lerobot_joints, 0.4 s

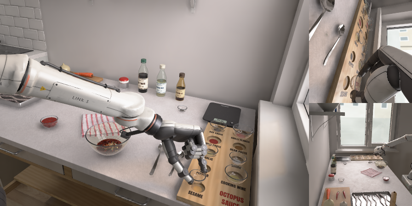R joints 31 -4 122 -78 32 20, 472 -404 68, -23 -66 -71, 94 -34 1, 27, tips 22 34 177, 21 101 178, 9 64 89, -15 61 80, -31 60 73. Torso joints 285. Base. Camera -87 -526 568, 81 40 -44, 46 -88 5
{"j1.pos": 30.9, "j2.pos": -3.6, "j3.pos": 122.1, "j4.pos": -78.1, "j5.pos": 31.8, "j6.pos": 20.4, "grip.pos": 20, "thumb_x.pos": 21.5, "thumb_y.pos": 33.8, "thumb_z.pos": 176.7, "index_x.pos": 21.2, "index_y.pos": 100.6, "index_z.pos": 178.2, "middle_x.pos": 9.1, "middle_y.pos": 64.1, "middle_z.pos": 88.9, "ring_x.pos": -14.5, "ring_y.pos": 60.6, "ring_z.pos": 79.7, "little_x.pos": -31.3, "little_y.pos": 59.6, "little_z.pos": 72.6, "t1.pos": 285.2, "forward.pos": 0.0, "left.pos": 0.0, "turn_left.pos": 0.0}

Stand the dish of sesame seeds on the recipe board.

{"j1.pos": 31.5, "j2.pos": -3.1, "j3.pos": 122.6, "j4.pos": -80.0, "j5.pos": 31.2, "j6.pos": 22.4, "grip.pos": 9, "thumb_x.pos": 21.9, "thumb_y.pos": 46.1, "thumb_z.pos": 174.5, "index_x.pos": 22.9, "index_y.pos": 88.8, "index_z.pos": 175.2, "middle_x.pos": 9.1, "middle_y.pos": 64.2, "middle_z.pos": 88.8, "ring_x.pos": -14.0, "ring_y.pos": 60.3, "ring_z.pos": 79.1, "little_x.pos": -30.7, "little_y.pos": 59.6, "little_z.pos": 72.6, "t1.pos": 285.2, "forward.pos": 0.0, "left.pos": -0.1, "turn_left.pos": 0.0}
